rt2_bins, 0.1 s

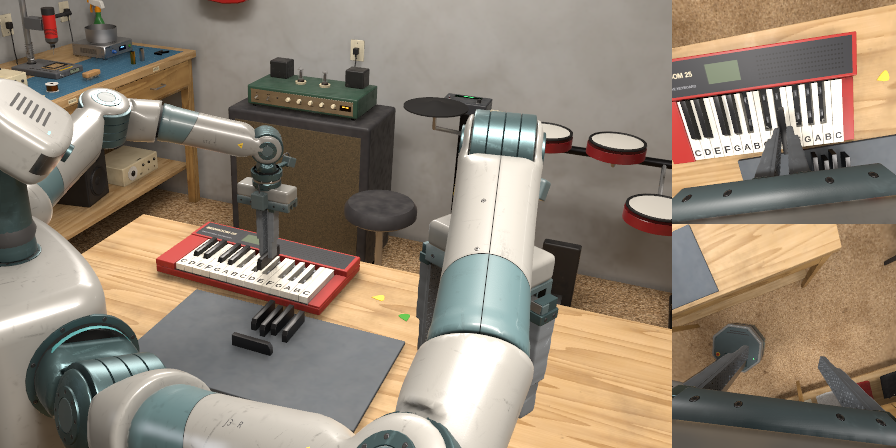R 387 -480 1272, 0 0 -100, 0 -100 0, 128. L 694 376 958, 0 0 -100, 45 -89 0, 11. Base. Camera -162 -900 1776, 57 69 -44, 78 -63 2

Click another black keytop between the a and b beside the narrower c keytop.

0 128 128 128 128 128 128 0 128 141 127 127 128 127 255 128 128 128
